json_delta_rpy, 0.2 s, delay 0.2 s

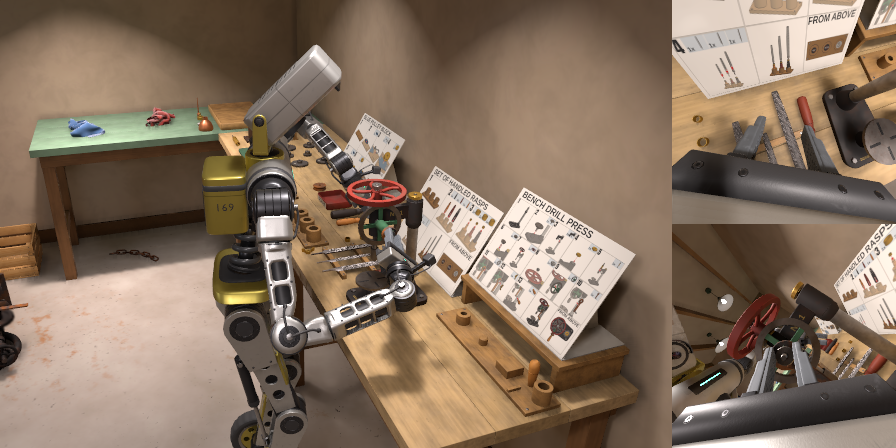R 367 -138 280, 8 96 28, 72 14 -68, 24. L 391 211 173, 51 -17 -84, -31 -95 0, 50. Base. Camera 14 -1520 1005, 13 89 -44, 99 -14 1

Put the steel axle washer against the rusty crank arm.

{"right": {"grip": 0.37}}
